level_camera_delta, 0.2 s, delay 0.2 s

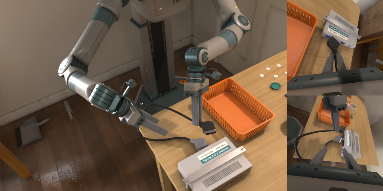R -48 749 546, 63 77 4, 40 -28 -87, 68. L 100 813 601, -6 84 -54, -54 -48 -69, 14. Camera 914, -10 72 69, 99 14 0

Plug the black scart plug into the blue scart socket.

R500500500500500500500 L497544495493462509486
